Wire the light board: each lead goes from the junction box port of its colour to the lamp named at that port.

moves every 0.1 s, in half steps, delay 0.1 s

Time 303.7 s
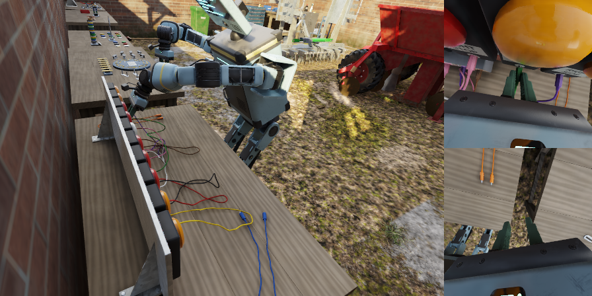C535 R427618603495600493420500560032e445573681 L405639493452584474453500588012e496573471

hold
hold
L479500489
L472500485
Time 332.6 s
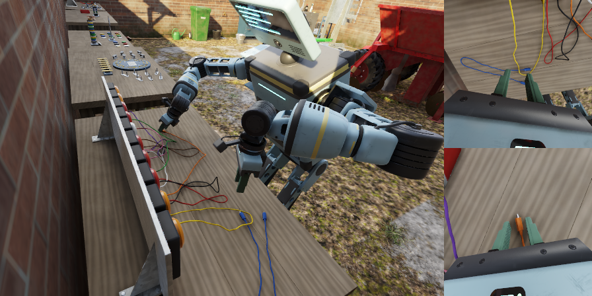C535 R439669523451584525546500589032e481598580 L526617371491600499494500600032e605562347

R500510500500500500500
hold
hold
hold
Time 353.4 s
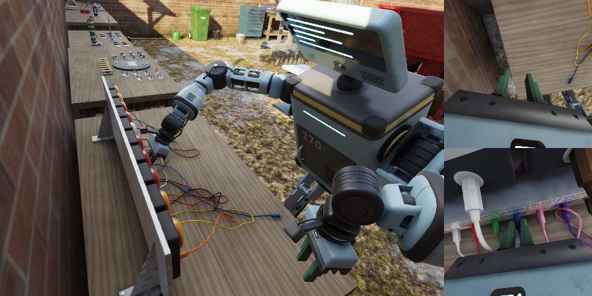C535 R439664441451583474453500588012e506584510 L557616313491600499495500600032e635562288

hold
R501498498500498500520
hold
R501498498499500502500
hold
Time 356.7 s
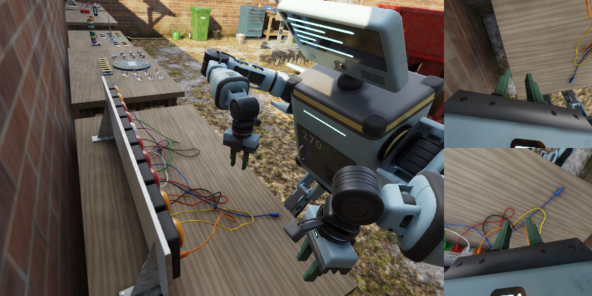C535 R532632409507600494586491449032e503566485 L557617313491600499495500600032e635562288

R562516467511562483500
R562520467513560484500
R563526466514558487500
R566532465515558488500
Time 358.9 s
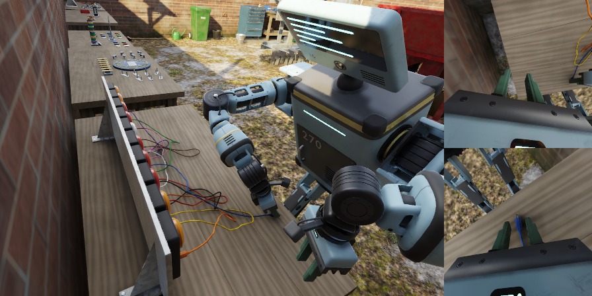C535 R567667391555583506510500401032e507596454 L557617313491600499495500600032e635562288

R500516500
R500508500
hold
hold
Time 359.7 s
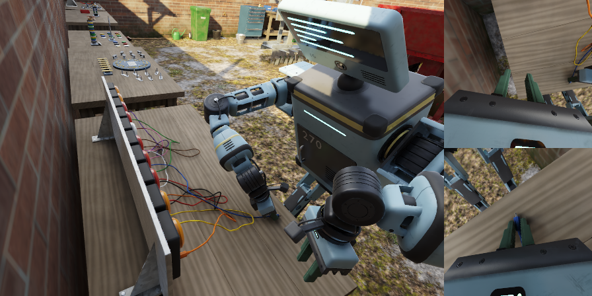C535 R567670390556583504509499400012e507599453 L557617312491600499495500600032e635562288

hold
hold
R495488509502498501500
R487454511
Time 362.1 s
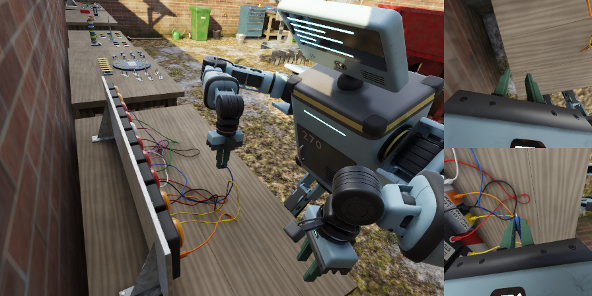C535 R513630407497599487587509548012e502573488 L557617313491600499495500600032e635562288

R445500514501442528500
R443500513503442529500
R443500513505440530500e506492528
R442504512506442531500
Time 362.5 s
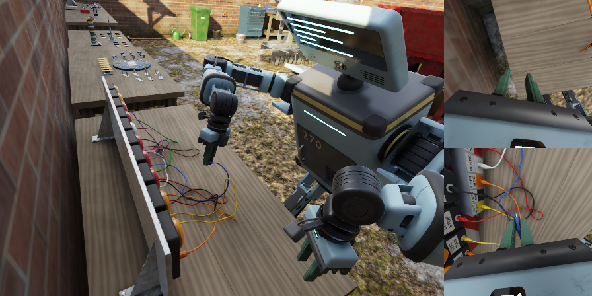C535 R501630410482597483553524581012e503573494 L557617313491600499495500600032e635562288

R440504511509442530500
R439506513511444531500
R436508514513446532500
R432510514515446531500
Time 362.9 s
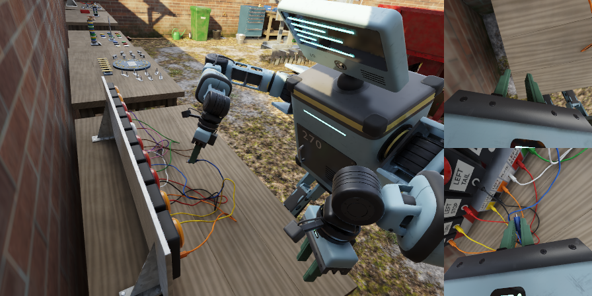C535 R487631413467592478507525597012e504573500 L557617313491600499495500600032e635562288

R427512509517448532500
R423516509517450532500
R417522508517458527500e501506507
R411526505516468522500e498506492
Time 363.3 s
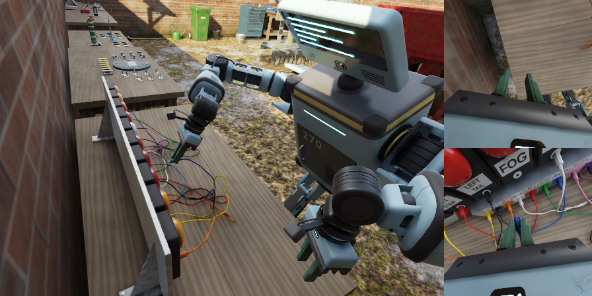C535 R471634415455586475465509593012e505575504 L557617313491600499495500600032e635562288

R417526499510478515500e496508486
R431524493
R457522495
R481506497499500502500
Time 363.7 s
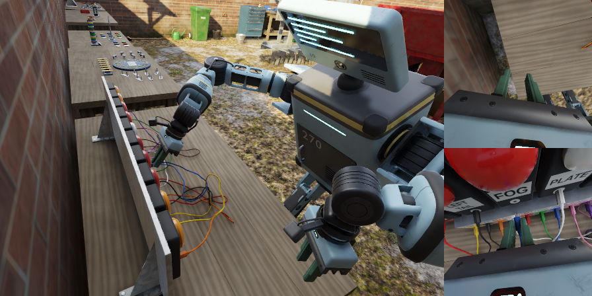C535 R454640415451583474453500588012e504577501 L557617313491600499495500600032e635562288

hold
hold
hold
hold
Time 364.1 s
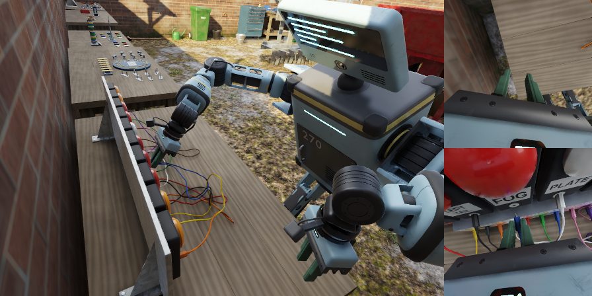C535 R453641415450583474453500588012e503577500 L557616313491600499495500600032e635562288

R494500494499500502500
R487500491498500504500
R484500492
R486500493
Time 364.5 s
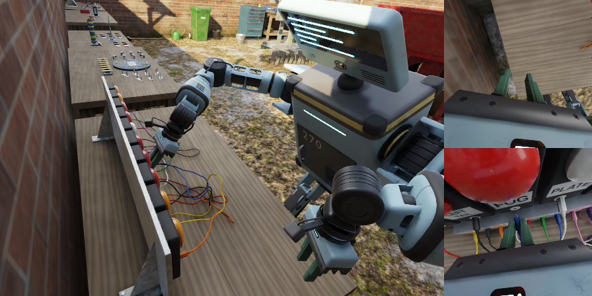C535 R451641414449582473453500588012e503578499 L557617313491600499495500600032e635562288

R489500492
R489500492
R486498493
R484498492
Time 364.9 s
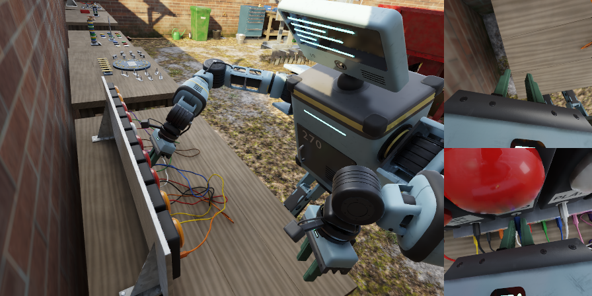C535 R448641413450582474453499588012e503578496 L557616313491600499495500600032e635562288

R486498493497500501500
hold
hold
R481500490
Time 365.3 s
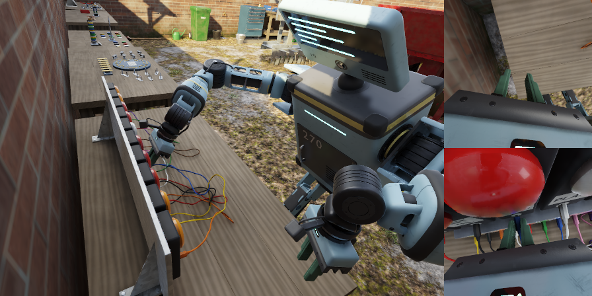C535 R448641412451583473453500588012e503578496 L557616313491600499495500600032e635562288

R473500486
R475500487
R484500492
R495500497
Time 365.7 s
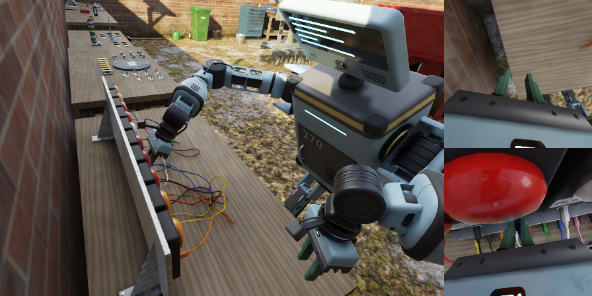C535 R447641412451583474453500588012e502578494 L558616313491600499495500600032e635562288

R505500503
R509500505
hold
hold
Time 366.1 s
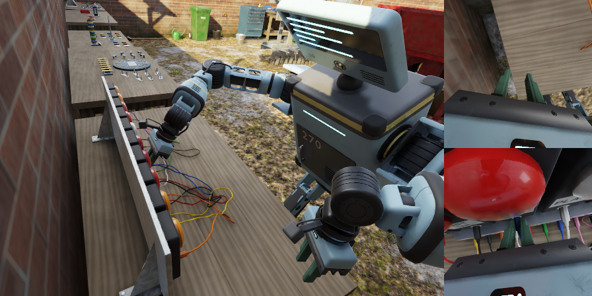C535 R447641412449582472453500588012e503578496 L557617312491600499495500600032e635562288

R508498502
R508498502501500498520
hold
hold
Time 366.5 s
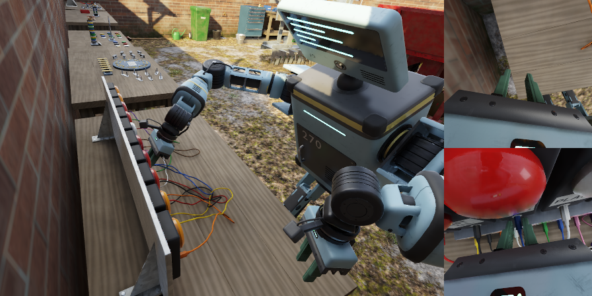C535 R448641412449582473453500588027e503579496 L557617313491600499495500600032e635562288

hold
R508490506
R527466517
R549442531504498497500
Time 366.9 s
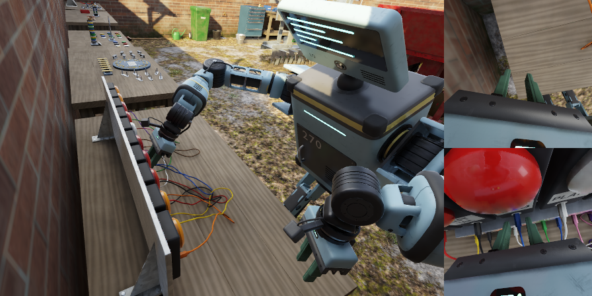C535 R449639413450582473453500588032e503578497 L557617313491600499495500600032e635562288

R566430542507494495500e519456551
R577430552512490490500
R583438562516486486500
R585450565519482481500
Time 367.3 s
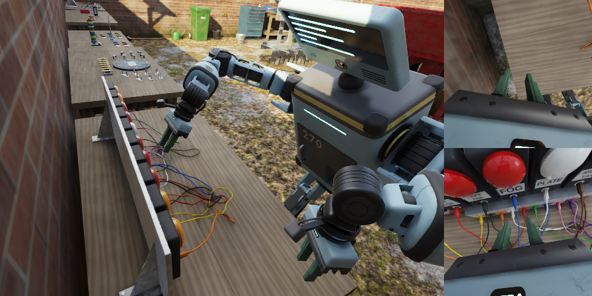C535 R465624423455586475448497585032e507570508 L557617313491600499495500600032e635561288

R585464570523478478500
R585478574525474475500
R584490576524472472500
R584498576520474470500e529502547
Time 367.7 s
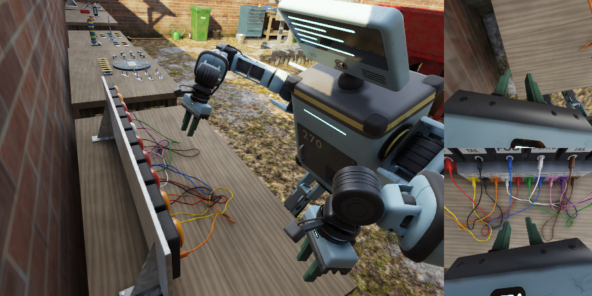C535 R483617438474595484433494574032e513567521 L557617313491600499495500600032e635561288

R583506578518476474500e534504552
R577508572514480478500
R563506560508486484500
R544506541
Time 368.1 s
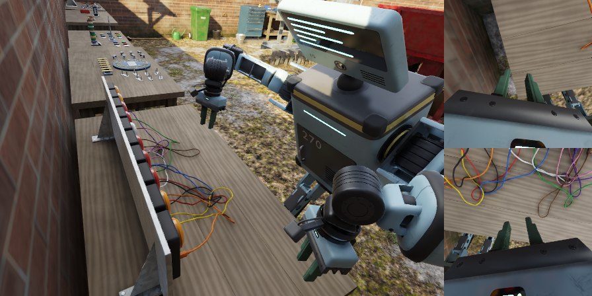C535 R501618454492599492421499562032e520568532 L557616313491600499495500600032e635562288

R521504520504498497500
hold
hold
R500500500
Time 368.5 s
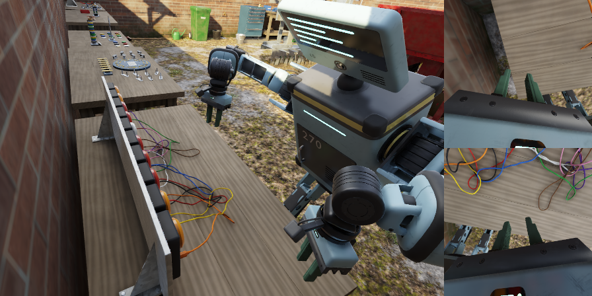C535 R505618458494600493420500560032e524570536 L557617313491600499495500600032e635562288

hold
hold
hold
hold
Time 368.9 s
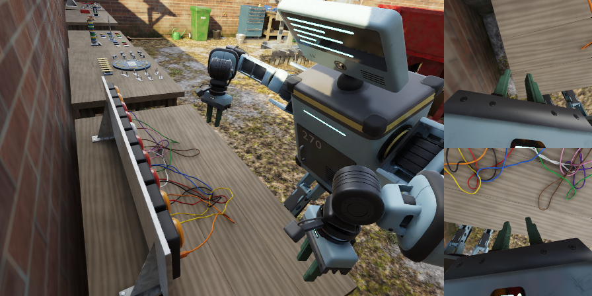C535 R505618458495600493420500560032e523570536 L557617313491600499495500600032e635562288

hold
hold
hold
hold
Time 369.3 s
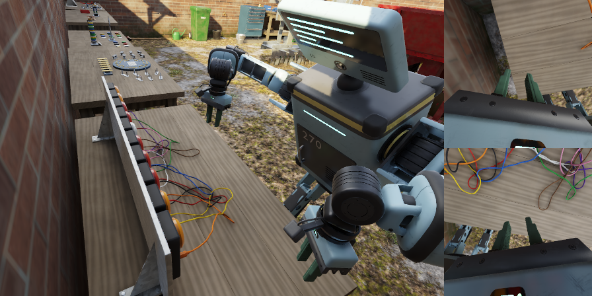C535 R505618458495600493420500560032e523570536 L557617313491600499495500600032e635562288

done
